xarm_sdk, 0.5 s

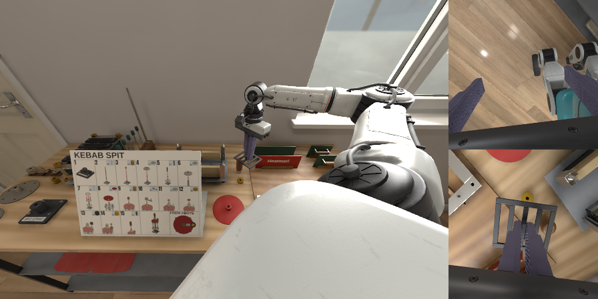R 342 -514 152, -1 1 -100, 98 -17 -1, 7. L 248 279 365, 0 0 -100, 0 -100 0, 128. Base. Head -52 38. Camera 123 -68 560, 49 -62 -61, -79 -61 0
right.set_servo_cartesian([341.8, -514.1, 151.5, -179.6, -0.3, 80.0])
right.set_gripper_position(49)
left.set_servo_cartesian([248.0, 278.8, 364.8, 180.0, -0.1, 0.0])
left.set_gripper_position(850)
base.move(0.0, 0.0, 0.0)
head.move(-52.1, 37.7)

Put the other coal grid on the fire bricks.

right.set_servo_cartesian([454.2, -472.7, 164.1, -180.2, 0.2, 111.9])
right.set_gripper_position(3)
left.set_servo_cartesian([247.8, 278.9, 364.8, 180.0, -0.1, 0.0])
